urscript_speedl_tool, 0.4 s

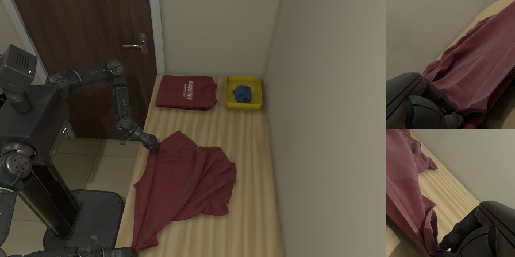R -237 1233 384, 31 95 6, 94 -31 16, 0, tips 14 29 103, 18 40 105, 3 35 104, -11 38 102, -23 39 92. L -194 1234 904, 30 95 -11, -89 31 32, 0, tips 17 -39 103, 19 -48 107, 4 -36 102, -10 -38 102, -23 -40 92. Base. Camera 1265, 0 76 65, 100 -1 0

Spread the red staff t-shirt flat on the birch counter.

speedl(in_tool([0.002, -0.004, 0.000, 0.00, 0.00, 0.00]), a=5) # right
rq_move(255) # right
set_thumb([0.000, 0.000, 0.000]) # right
set_index([0.000, 0.000, 0.000]) # right
set_middle([0.000, 0.000, 0.000]) # right
set_ring([0.000, 0.000, 0.000]) # right
set_little([0.000, 0.000, 0.000]) # right
speedl(in_tool([0.027, 0.002, 0.001, 0.00, 0.00, 0.00]), a=5) # left
rq_move(255) # left
set_thumb([0.000, 0.000, 0.000]) # left
set_index([0.000, 0.000, 0.000]) # left
set_middle([0.000, 0.000, 0.000]) # left
set_ring([0.000, 0.000, 0.000]) # left
set_little([0.000, 0.000, 0.000]) # left
set_base([0.000, 0.000, 0.000])
